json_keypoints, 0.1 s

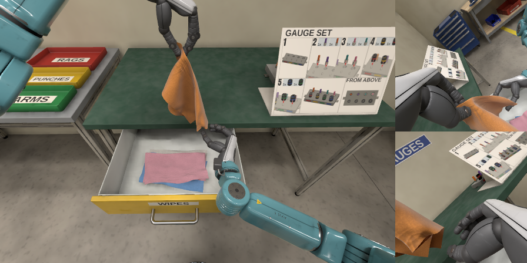R 532 -36 896, 76 64 -10, 65 -76 0, 22, tips 15 28 125, 21 65 126, 4 65 125. L 561 39 1142, 0 0 -100, -19 98 0, 0, tips 16 -41 123, 16 -56 125, 5 -55 123. Base. Head 0 49. Camera 166 0 1311, 66 0 -75, 0 -100 0
{"right": {"points": [440.6, -113.4, 908.0, 518.1, -20.2, 896.1, 545.2, -52.2, 895.9], "thumb": [15.5, 28.5, 124.5], "index": [21.2, 65.4, 125.7], "middle": [3.9, 65.4, 125.0]}, "left": {"points": [560.9, 39.5, 1261.6, 558.7, 49.0, 1141.6, 562.4, 29.4, 1141.7], "thumb": [15.9, -41.3, 122.5], "index": [16.4, -56.1, 124.7], "middle": [4.8, -54.6, 123.4]}, "base": [0.0, 0.0, 0.000], "head": [0.000, 0.850]}

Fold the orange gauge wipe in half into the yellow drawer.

{"right": {"thumb": [15.4, 28.6, 124.5], "index": [21.2, 65.8, 125.9]}, "left": {"points": [560.9, 39.5, 1261.7, 558.7, 49.0, 1141.7, 562.4, 29.4, 1141.7], "thumb": [18.7, -63.4, 112.3], "index": [19.5, -38.3, 116.8], "middle": [5.0, -49.0, 120.8]}}
